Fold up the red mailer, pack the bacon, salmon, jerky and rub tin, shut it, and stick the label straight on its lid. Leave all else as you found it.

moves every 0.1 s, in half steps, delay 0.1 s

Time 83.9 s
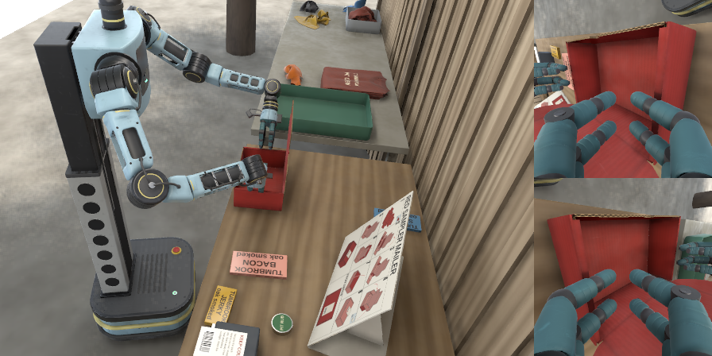C538 R506717525508571570510429570013t519485631i519515631m481515631r481485631e434669450 L513717577492569429509572569014t519515631i519485631m481485631r481515631e443666628

R497536501 L497534501
R497534501 L497534501
R497530501500500500500 L498532499r500504501
Rt500493502r500493503 Lt500508503r500507502
Rt500489503r500490504 Lt500512505r500511504
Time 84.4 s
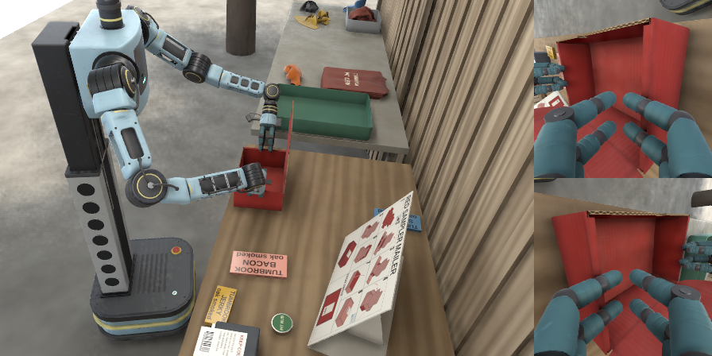C538 R506722524510570571509428569006t519493628i519515631m481515631r481492628e434671452 L513722578492570429510572569006t519507628i519485631m481485631r481507628e445665625

Rt500486504r500487505 Lt500515506r500514505
Rt500484505r500485505 Lt500517506r500516505
Rt500483506r500483506 Lt500519506r500517506
Rt500481506r500482506 L498522496t500520506r500519506
Rt500480506r500481506 Lt500522506r500520506
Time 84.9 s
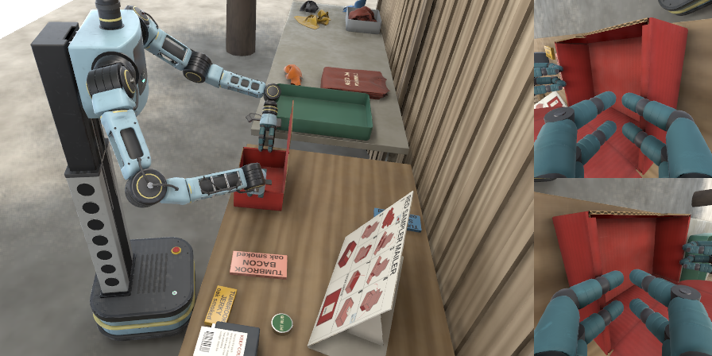C538 R506722524510570571509429569006t519493628i519515631m481515631r481493628e434671452 L513722578492570429510571569006t519507628i519485631m481485631r481507628e445664625

Rt500479506r500480506 Lt500523506r500521506
R499506504t500478505r500479505 L498506499t500524506r500522505
R499476504t500478505r500478505 L498476499t500525506r500523505
R499450487493500503500t500479504r500479504 L499434504507510505500t500524506r500522505e501486530
R495432451482498502500t500483503r500483503 L500390514521526505500t500520504
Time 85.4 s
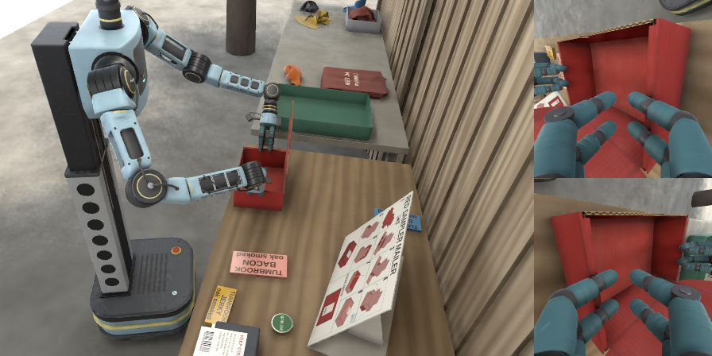C538 R506721525509570571509428569014t518484631i519515631m481515631r481485631e434671451 L513721577492570429509571569014t518515631i519485631m481485631r481516631e444665626

R491440414469498503500t500478498i500512500m500512500r500478499 L495364533533542498500t500510501r500503500
R486466386463496504500t500493498i500515500m500515500r500493498 L488364553539550486500t500489498r500489498
R486494369459496503500t500502497i500514500r500501497 L482382572538550473500t500483496r500486497
R489510361456496504500t500497499i500520500m500519500r500495498 L481406584536548462500t500484496r500488497
R491516361455496505500t500489499i500521500m500521500r500488499 L479424590533544455500t500492498r500493498
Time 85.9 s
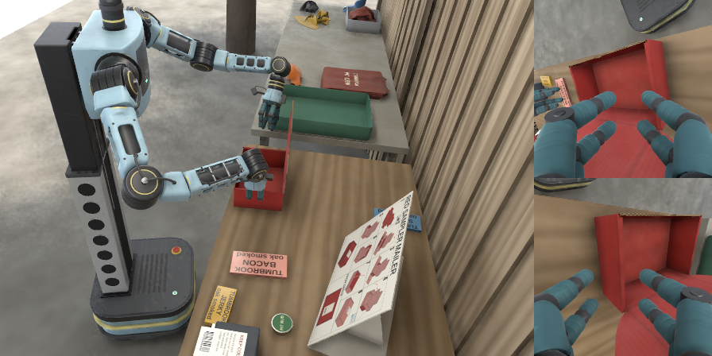C538 R505712510507581558509442581048t518461632i519525631m481525631r481463633e433660441 L513699583480582447528557577026t519527634i519485631m481485631r481525633e449655633

R493518362453496504500t500483500i500522500m500522500r500482500 L478436592532542449500
R494518360452496506500t500495499i500508499m500508499r500493499 L477442591532538447500
R493518359451498505500t500489499i500514499m500514499r500487499 L475448590530538445500
R494516357451498505500t500490500 L475450590530536445500
R495516358449496504500t500491500m500510500r500491500 L475452590532536447500
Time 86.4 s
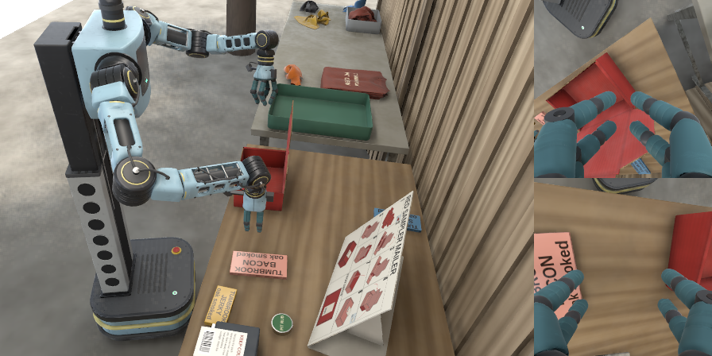C538 R504716477503597526508474596083t518450631i519549631m481549631r481450631e432650434 L509683605504597475568516571014t519516631i519485631m481485631r481516631e441651651

R497512384456496504500 L475454592532534447500
R497506427i500502500 L475456592533534445500
L474456594533532445500
R497500491 L475456597535532446500
L474456598535530446500
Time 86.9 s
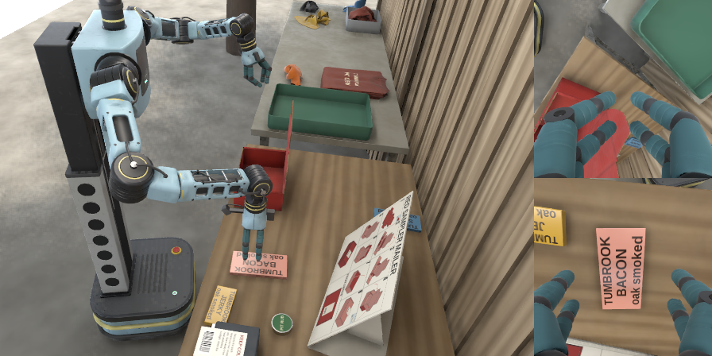C538 R504719455500600501506499600101t518441631i519559631m481559631r481441631e432646433 L506673625540592492581469550014t519516631i519485631m481485631r481515631e422645668

L473456600537530446500
L474454601537530446500
L474452601537530446500
L478460582531526455500
L483474549519516472500
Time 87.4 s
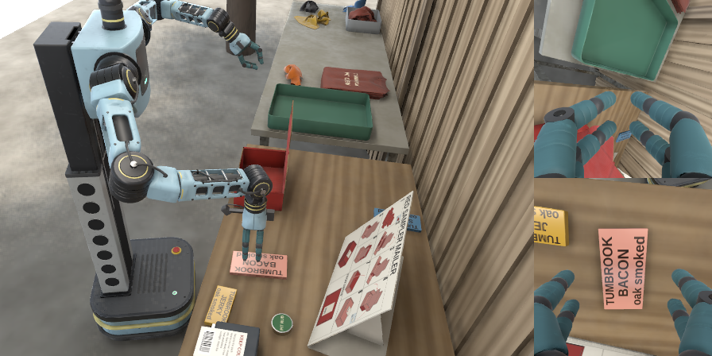C538 R503719455500600500507500600102t518441631i519559631m481559631r481441631e432646433 L501663647572569502568429519014t519516631i519485631m481485631r481515631e393623678

hold
hold
hold
hold
hold
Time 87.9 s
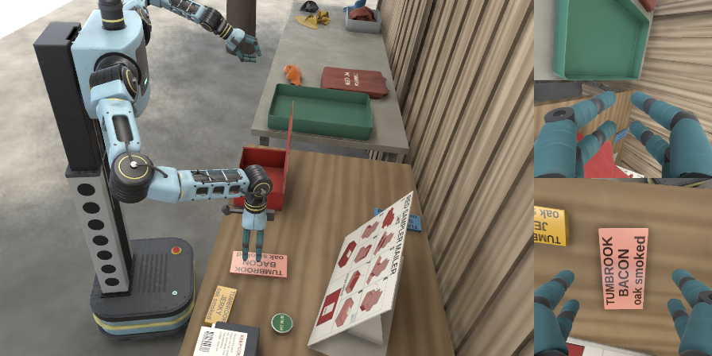C538 R504719455500600500507500600102t518441631i519559631m481559631r481441631e432647433 L500660653580560502559420508014t519516631i519485631m481485631r481515631e385611677

hold
R496498499
hold
hold
hold
R508530498t500502501i500497501m500497501r500503501
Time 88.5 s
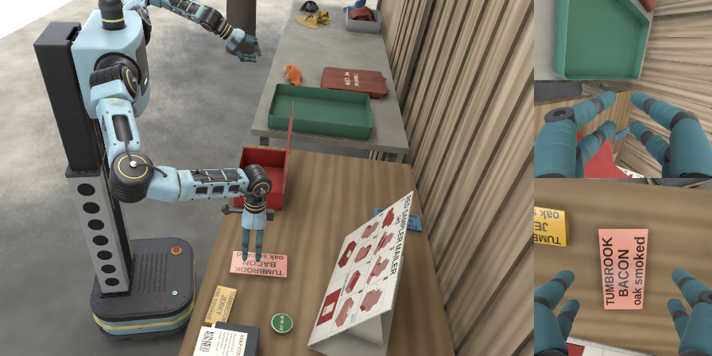C538 R503719455500600500507500600102t518441631i519559631m481559631r481441631e432646433 L500660653580560502559420508014t519516631i519485631m481485631r481515631e385611677

R520560499500502500500t500506501i500491502m500491502r500509502
R526582501t500502500i500497500m500498500r500502500
R525586503t500505500i500492501m500493501r500507501
R516582501t500499499i500502499m500501499r500498499
R506574502498500499500t500503500i500496500m500496500r500504500
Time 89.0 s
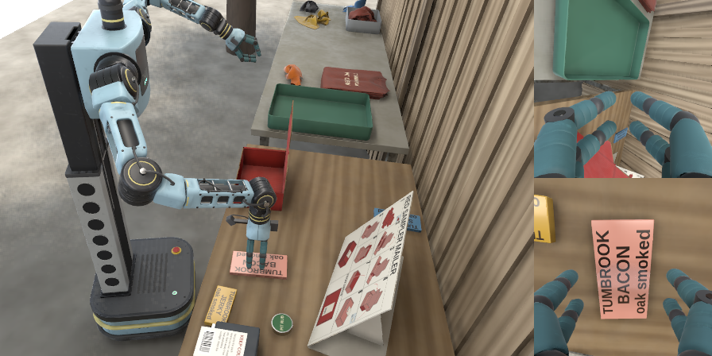C538 R507730455500600501507499600092t518445632i519553632m481554632r481446632e435654438 L500660653580560502559420508014t519516631i519485631m481485631r481515631e385612677

R500560500t500498500i500503499m500503499r500497499
R497546501i500503499
R497528501m500503499
hold
hold
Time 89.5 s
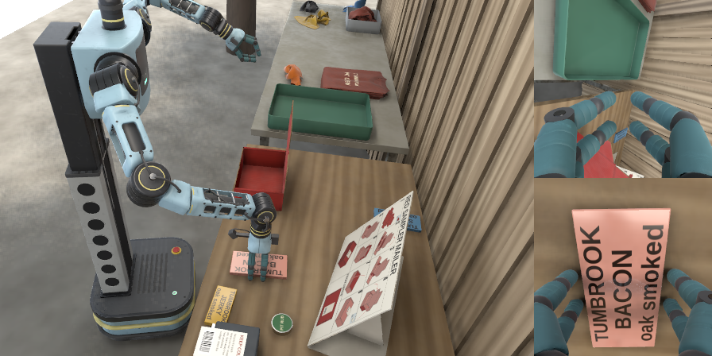C538 R508743455500600500507500600094t518445631i519555631m481555631r481445632e438660443 L500660653580560502559420508014t519516631i519485631m481485631r481515631e385611677

Rt500504500i500495500m500496500r500504500
Rm500495500
Ri500495500m500495500
Rt500504500i500495500m500495500r500504500
Rt500504500i500495500m500495500r500504500
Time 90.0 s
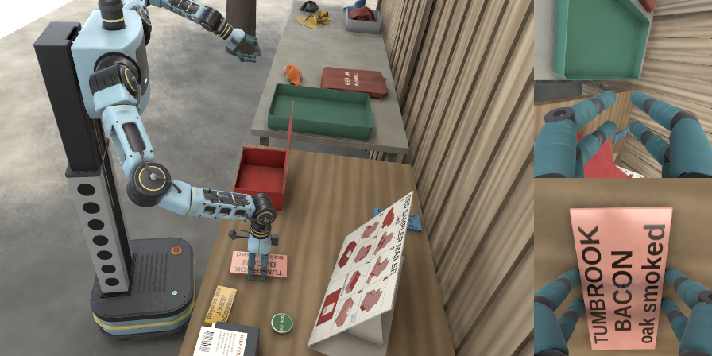C538 R508743455500600500507500600085t518449631i519550631m481550631r481449631e438660443 L500660653580560502559420508014t519516631i519485631m481485631r481515631e385611677

Rt500504500i500495500m500495500r500504500
Rt500499500i500499500m500499500r500499500
Rt500504501i500493501m500493501r500506501
Rt500509501i500486501m500487501r500513501
Rt500513500i500481500m500482500r500520500
hold
Rm500483500r500518500
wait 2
R498466499
R498430503500504500500
R491396528500522500500
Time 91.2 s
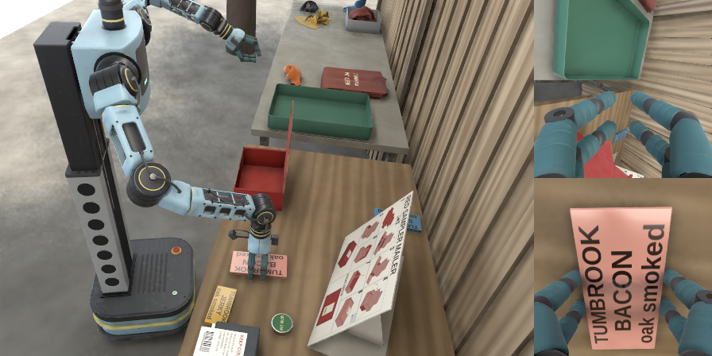C538 R508742455500600500507500600079t518452631i519547631m481547631r481452632e437660443 L500660653580560502559420508014t519516631i519485631m481485631r481515631e385611677

R481382555500544500500
R472382583500558500500
R469390598500564500500
R467402611502566501500
R470412618502566501500
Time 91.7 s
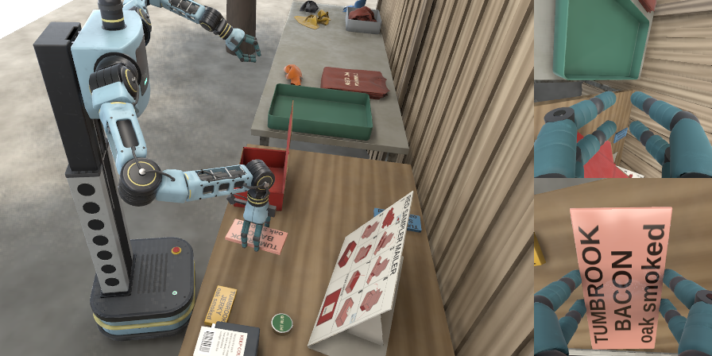C538 R505722464501600499532500595079t518452631i519547631m481547631r481452632e435653437 L500660653580560502559420508014t519516631i519485631m481485631r481515631e385611677

R472424626502564501500
R474434633502562501500e545536551
R479446641502562501500e553544568
R482456646502560501500e566530574
R487470649502558501500e575516578
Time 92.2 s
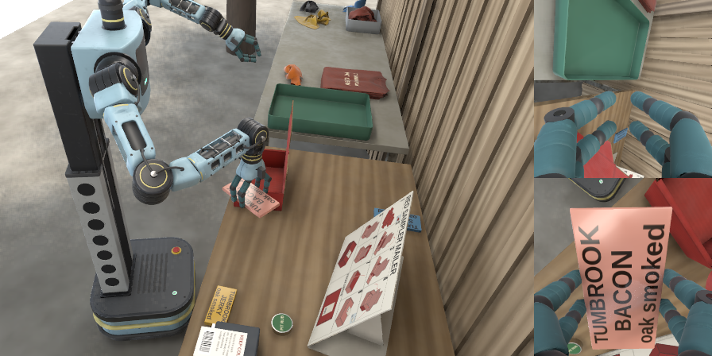C538 R499704493500600499575500566079t518452631i519547631m481547631r481452632e441659445 L500660653580560502559420508014t519516631i519485631m481485631r481515631e385611677

R495484649500556500500e578504580
R503502648500556500500e571510598
R512516644501556498500e558520613
R523534640503554499500e544526623
R532550634501554498500e533524625
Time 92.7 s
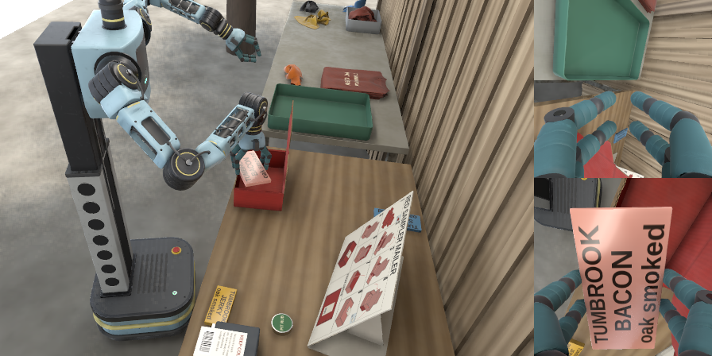C538 R499702525499600499596501529079t518452631i519547631m481547631r481452632e457662464 L500660653580560502559420508014t519516631i519485631m481485631r481515631e385611677

R543566622501552498500
R548578606501548498500
R537586569502534497500
R519590532
R505590506
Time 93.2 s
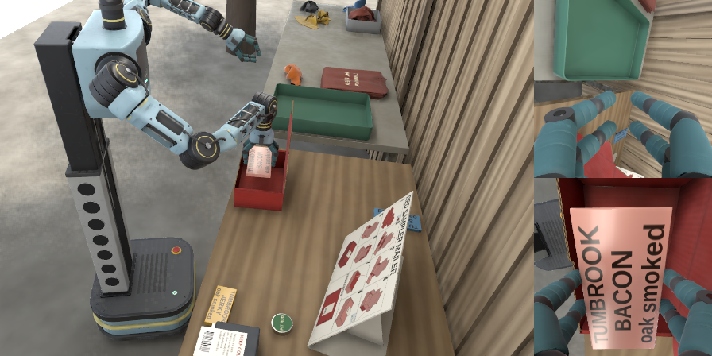C538 R508716550499600499600501493079t518452631i519547631m481547631r481452632e462666490 L500660653580560502559420508014t519516631i519485631m481485631r481515631e385611677

R499592497
R501590496
R499586497
R501572496
R498554496t500508500i500486500m500487500r500513500
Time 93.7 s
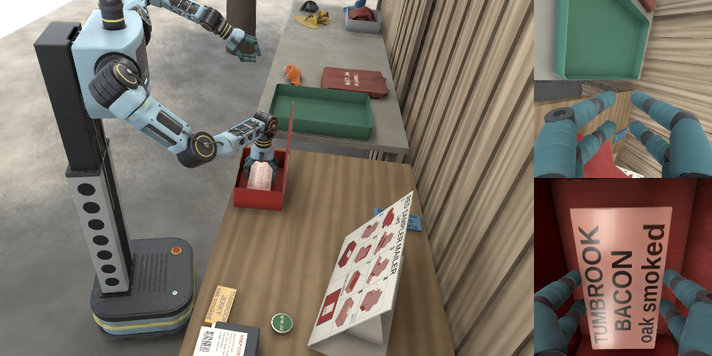C538 R509735551500600499600500490079t518452631i519547631m481547631r481452632e459669495 L500660653580560502559420508014t519516631i519485631m481485631r481515631e385611677

R499532494t500503500i500495500m500496500r500504500
Rt500499500i500501500m500501500r500499500
Rt500497500i500503500m500503500r500497500
Rt500495500i500505500m500505500r500495500
Rt500493500i500509500m500508500r500492500
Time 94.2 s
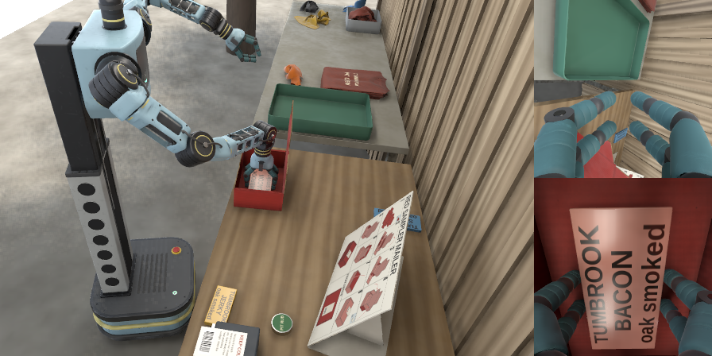C538 R510742551500600500600500491083t518450631i519549631m481549631r481450631e458670497 L500660653580560502559420508014t519516631i519485631m481485631r481515631e385611677

Rt500495500i500507500r500495500
Ri500504500m500504500
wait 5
R499498497
hold
hold
R498466496
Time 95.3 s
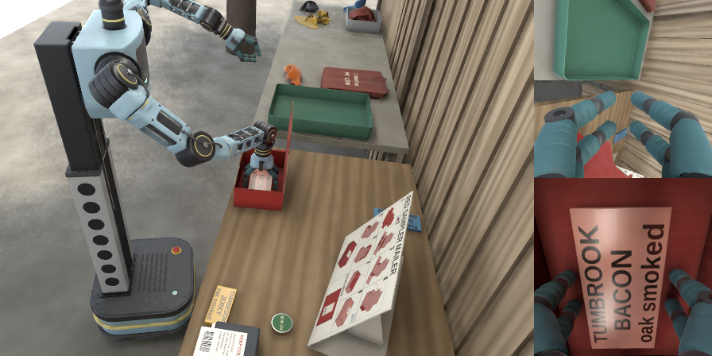C538 R510742551500600500600500491097t518443631i519556631m481556631r481444631e458670497 L500660653580560502559420508014t519516631i519485631m481485631r481515631e385611677

R497432498
R497406498
R497400498
R499398497
R498398492t500501500
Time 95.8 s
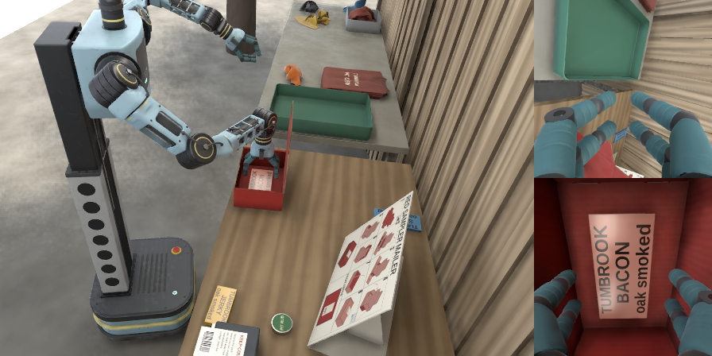C538 R509727551501600500600499491097t518443631i519556631m481556631r481444631e459669493 L500660653580560502559420508014t519516631i519485631m481485631r481515631e385611677

R486402461499494502500t500504501i500494501m500494501r500505501
R473408423499486502500t500502500i500498500m500498500r500502500
R462426386499482502500t500504501i500494501m500494501r500506501
R460446361499480502500t500499499i500501499m500502499r500498499
R463468349499478502500t500504500i500494500m500494500r500505500
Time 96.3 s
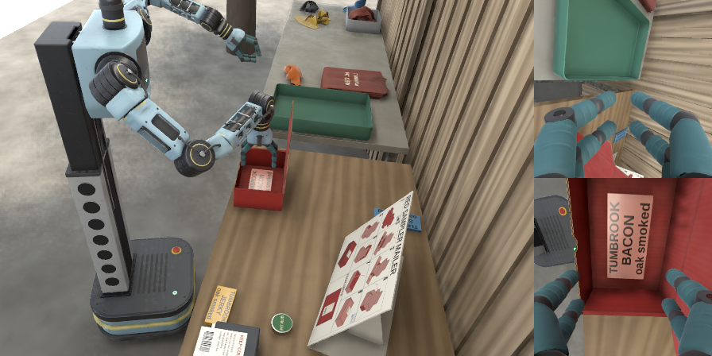C538 R505708538501600500600499498089t518447632i519552632m481552632r481448632e460667481 L500660653580560502559420508014t519516631i519485631m481485631r481515631e385611677

R467480344499478502500t500499499i500502499m500502499r500498499
R472492343498478503500t500499500
R476500340498478503500
R481508341499478502500
R486514340499478502500
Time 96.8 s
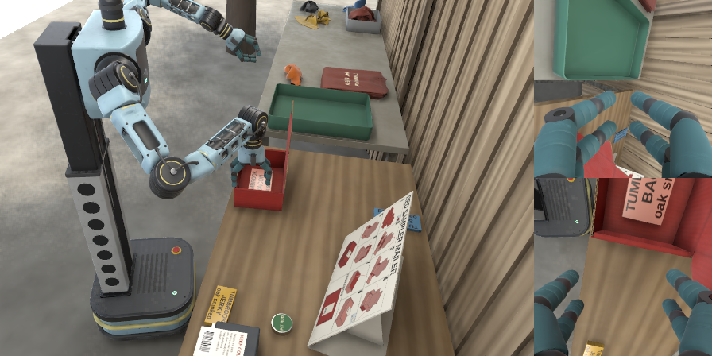C538 R500705509500600500599499512091t518446631i519553631m481553631r481446631e448663453 L500660653580560502559420508014t519516631i519485631m481485631r481515631e385611677

R491520341499478502500e436426410
R496526344499478502500
R500532347500478500500
R505538348498478499500
R509544349498478499500
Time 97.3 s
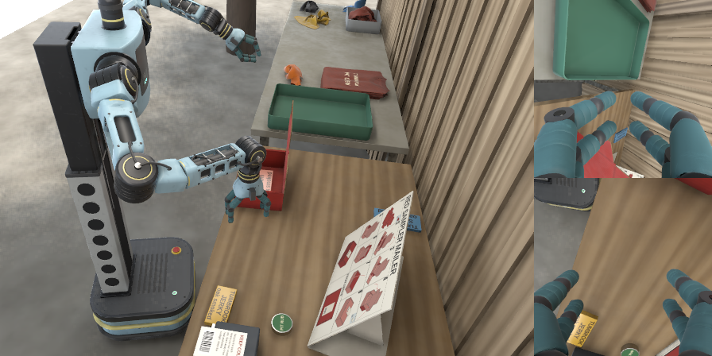C538 R498711472500600501595500530092t518446631i519554631m481554631r481446631e434648434 L500660653580560502559420508014t519516631i519485631m481485631r481515631e385611677

R510546359498478499500
R507532401498484499500
R503516446
hold
hold
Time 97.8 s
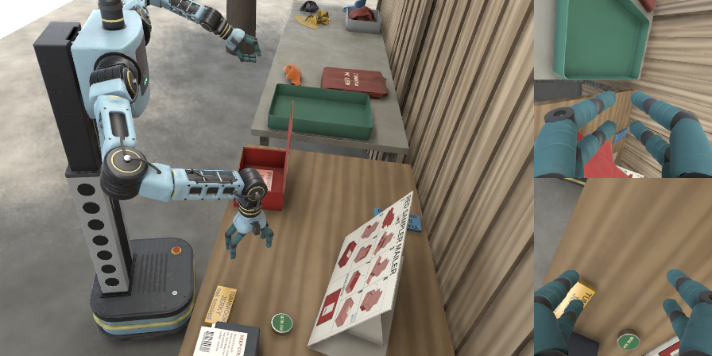C538 R500718450500600501591500541092t518446631i519554631m481554631r481446631e429641430 L500660653580560502559420508014t519516631i519485631m481485631r481515631e385611677

hold
hold
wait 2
R498500503
hold
hold
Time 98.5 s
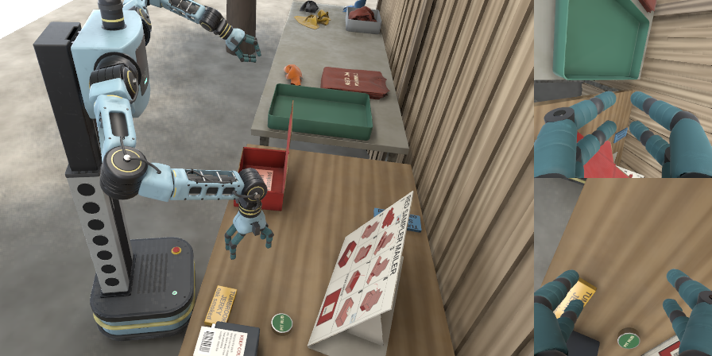C538 R500718450500600500591500541092t518446631i519554631m481554631r481446631e429641430 L500660653580560502559420508014t519516631i519485631m481485631r481515631e385611677

R499498502
hold
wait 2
B501498503
B505494511
B511488522
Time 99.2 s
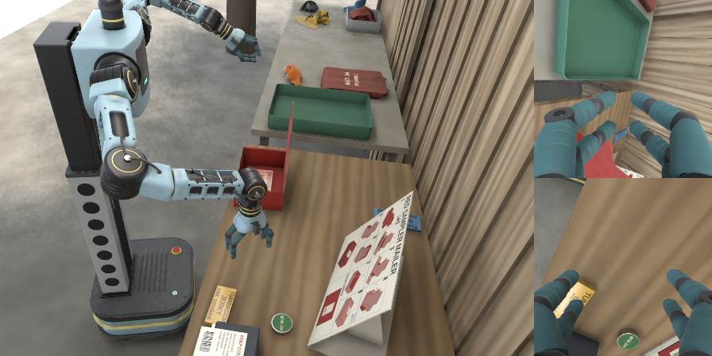C538 R500718451500600500591500542092t518446631i519554631m481554631r481446631e430641430 L500660653580560502559420508014t519516631i519485631m481485631r481515631e385611677

B516482534
B521476545
B526470555
B531466563
B534463570
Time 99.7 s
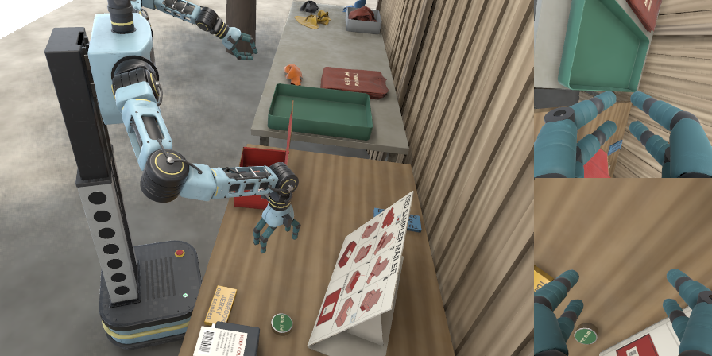C538 R520718457500600500586500552092t518446631i519554631m481554631r481446631e457642428 L496660658579560511558420515014t519516631i519485631m481485631r481515631e378612667

B537461575
B539460578
B539460579
B538460578
B537461575
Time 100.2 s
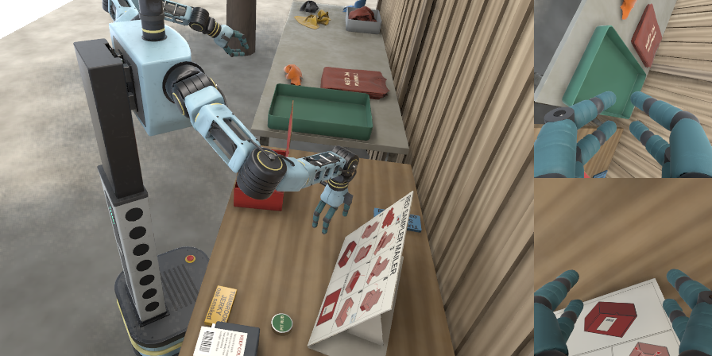C538 R567718484500600500566500575092t518446631i519554631m481554631r481446631e511642437 L484660669572560535551420532014t519516631i519485631m481485631r481515631e369612644

B535463571
B531466565
B527470557
B523475547
B518480537
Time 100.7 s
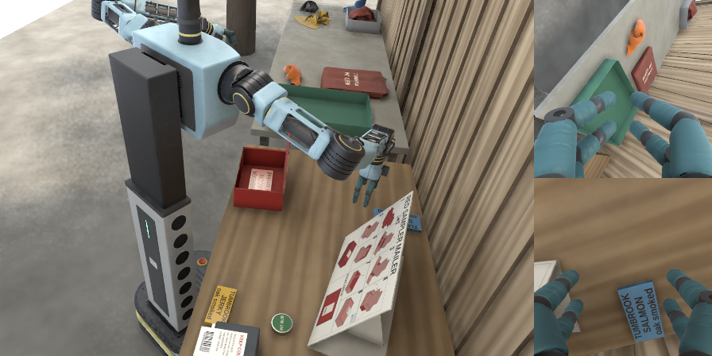C538 R597718514500600500547500588092t518446631i519554631m481554631r481446631e556641457 L473660674562560551542420543014t519516631i519485631m481485631r481515631e367611622

B512486526
B506492514
hold
hold
hold
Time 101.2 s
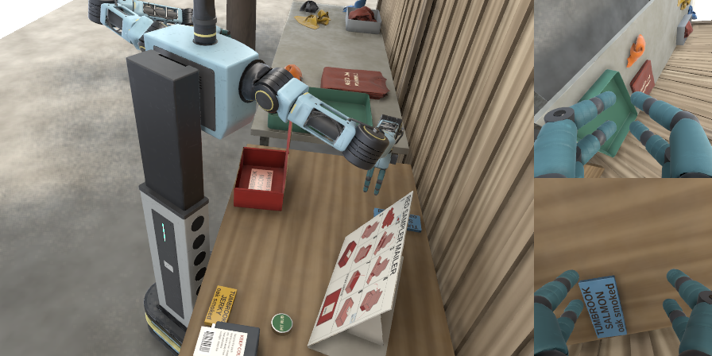C538 R607718530500600500537500593092t518446631i519554631m481554631r481446631e570641466 L468660676557560557538420547014t519516631i519485631m481485631r481515631e367611614

hold
hold
hold
hold
hold
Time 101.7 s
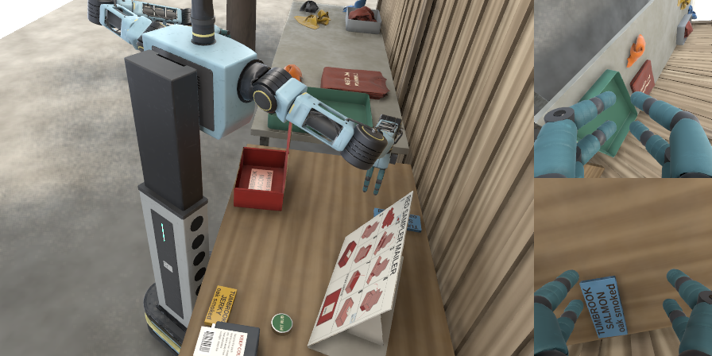C538 R607718529500600500538500593092t518446631i519554631m481554631r481446631e570641466 L468660676557560557538420547014t519516631i519485631m481485631r481515631e367612615

R532500461500492500500
R568502426500484500500
R597502394500476500500
R595502390500474500500
R567500420501480498500
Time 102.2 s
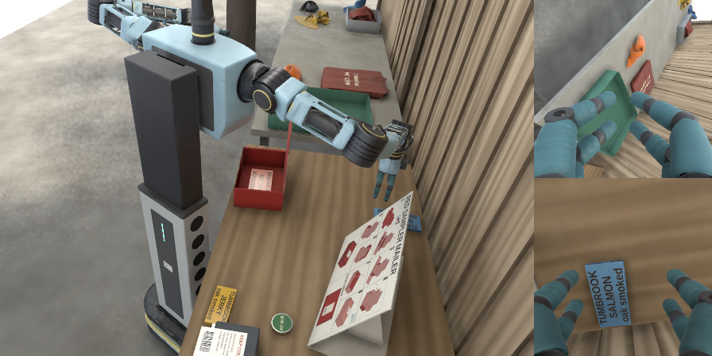C538 R614718522500600500532500595092t518446631i519554631m481554631r481446631e570638464 L467660676557560557537420547014t519516631i519485631m481485631r481515631e367611615

hold
R509498487
R499498497
hold
hold
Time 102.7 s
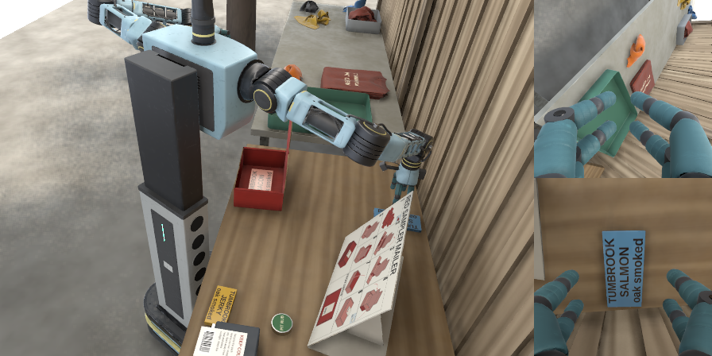C538 R625719510500600501522499598092t518446631i519554631m481554631r481446631e570637463 L468660676557560557538420547014t519516631i519485631m481485631r481515631e367611615

R509530497t500502501i500496501m500496501r500504501
R519560496t500506500i500490501m500490501r500510501
R525582495t500502500i500496500m500497500r500503500
R524586497t500505500i500491500m500491500r500509500
R514582497t500499499i500503499m500503499r500498499
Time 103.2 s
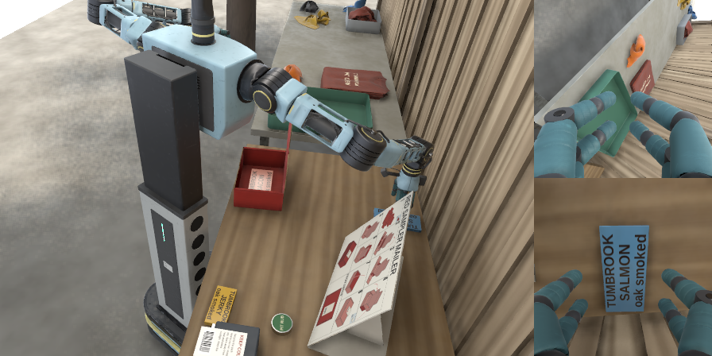C538 R627727509500600501522499598081t518450631i519548632m481548632r481452632e569644467 L468660676557560557538420547014t519516631i519485631m481485631r481515631e367611615

R506574499t500499500
R500560500
R498546499m500502500
R498528499i500501500
Rr500499500
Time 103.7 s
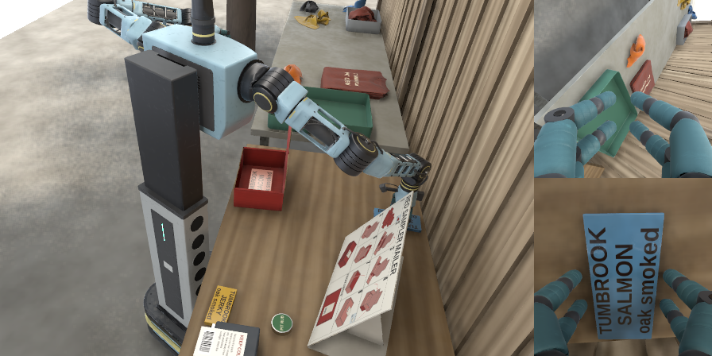C538 R630742509500600501522500598085t518449631i519550631m481550631r481450631e568654476 L468660676557560557538420547014t519516631i519485631m481485631r481515631e367611615

hold
Rt500504500i500494500m500495500r500506500
Rr500506500
R498500499500500500500t500504500i500494500m500495500
Rt500505500i500494500m500495500r500506500
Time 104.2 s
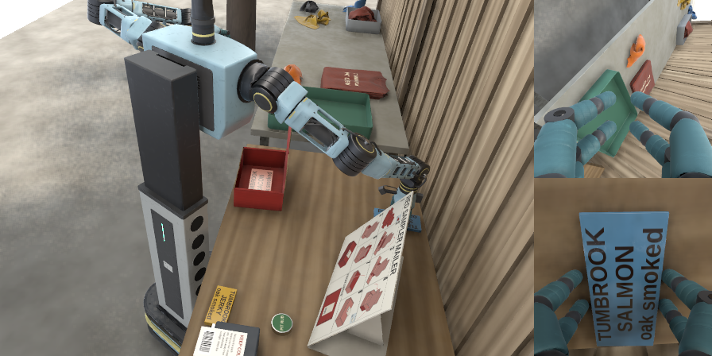C538 R629743509500600500522500598080t518450631i519547631m481548631r481453631e568655477 L468660676557560557538420547014t519516631i519485631m481485631r481515631e367611615

Rt500505500i500500501m500495500r500506500
Rt500505500i500501500m500495500r500501500
Rt500505500m500499500
Rt500505500
Rt500503500i500495500m500494500r500506500
Rt500507500i500487500m500486500r500513500
Rt500511500i500481499m500479499r500520499
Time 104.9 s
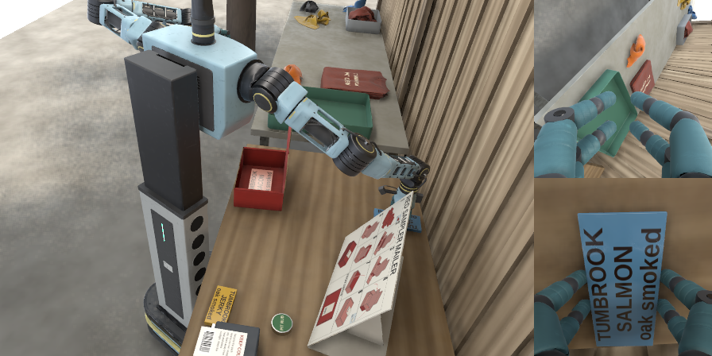C538 R629743509500600500522500598073t518456631i519545631m481545631r481456631e568655477 L468660676557560557538420547014t519516631i519485631m481485631r481515631e367611615

Rt500512500
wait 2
R498466499
R496432499
R479400502
R453392504500502500500
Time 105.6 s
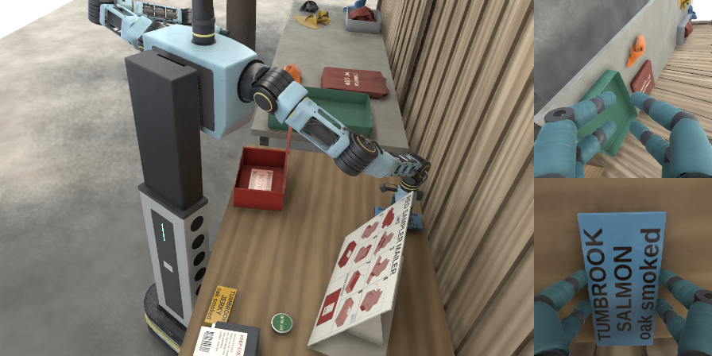C538 R630739509500600500522500598069t518458631i519543631m481543631r481458631e569653474 L468660676557560557538420547014t519516631i519485631m481485631r481515631e367611615

R424400501500502500500
R402412498500504500500
R389420496501506503500
R381422496501508503500e498318489
R382420494502510504500e485328504
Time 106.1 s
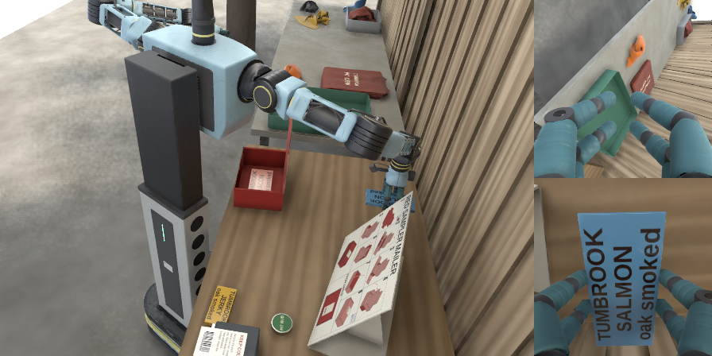C538 R615719509502600500524500597069t518458631i519543631m481543631r481458631e569626460 L468660676557560557538420547014t519516631i519485631m481485631r481515631e367611615

R386416490502514504500
R388414486499518504500
R397418487499518504500
R426442491
R460468494
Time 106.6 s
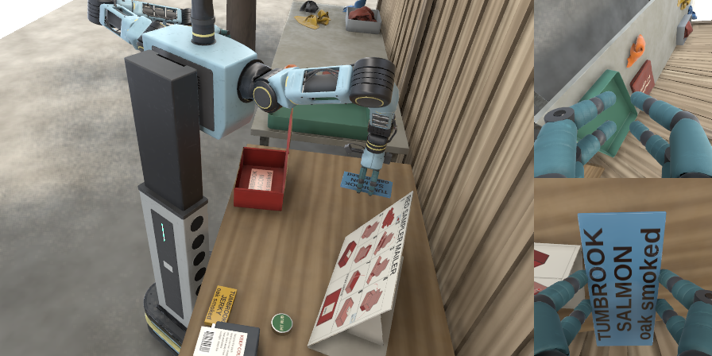C538 R592702508501600500533499594069t518458631i519543631m481543631r481458631e563593461 L468660676557560557538420547014t519516631i519485631m481485631r481515631e368611615

hold
R498498499499502502500
hold
hold
hold
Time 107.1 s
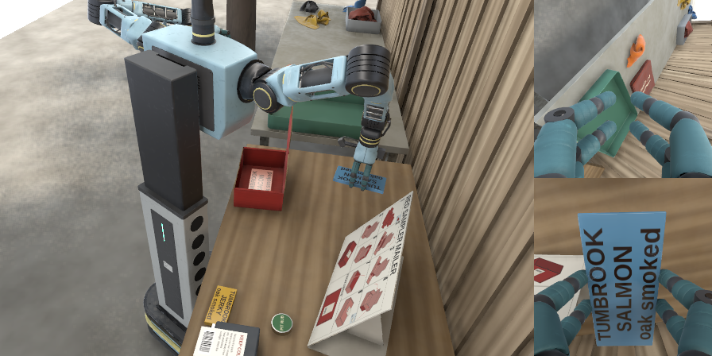C538 R587698508500600500536500593069t518458631i519543631m481543631r481458631e560589461 L468660676557560557538420547014t519516631i519485631m481485631r481515631e368612615

B499501497
B498504490
B495507478
R496496499 B493511466
R494496498 B490515455
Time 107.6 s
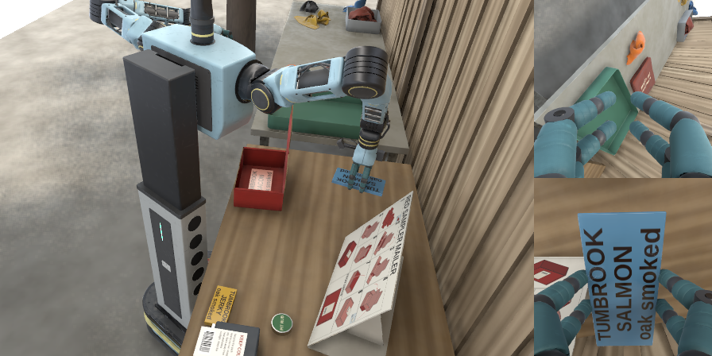C538 R585699504500600500539501592069t518458631i519543631m481543631r481458631e557589458 L471660676558560555539420546014t519516631i519485631m481485631r481515631e369611618

B489519446
B487521437
B486523431
B485525426
B484527423
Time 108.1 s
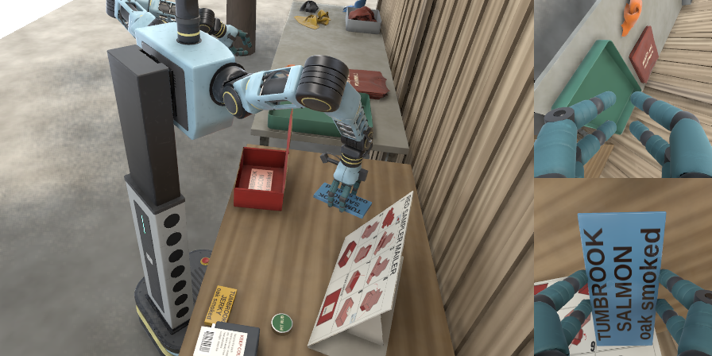C538 R566698479500600500558500582069t518458631i519543631m481543631r481458631e529589440 L491660671569560542548420536014t519516631i519485631m481485631r481515631e379611636

B484527421
B484526421
B485526423
B486525428
B487522434
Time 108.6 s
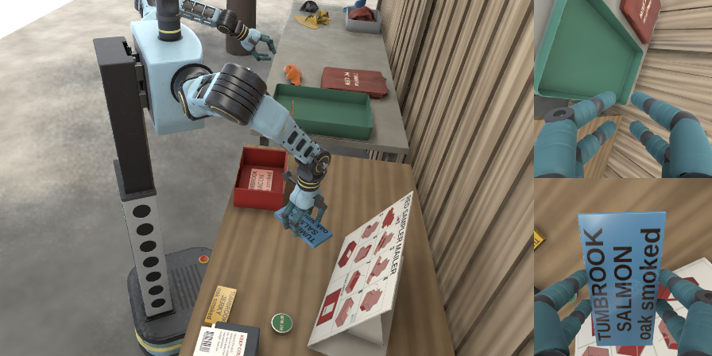C538 R533698452500600500579500562069t518458631i519543631m481543631r481458631e487589426 L516660658578560520556420521014t519516631i519485631m481485631r481515631e399612656

B488519442
B489517450
B491514460
B494509471
B496505483
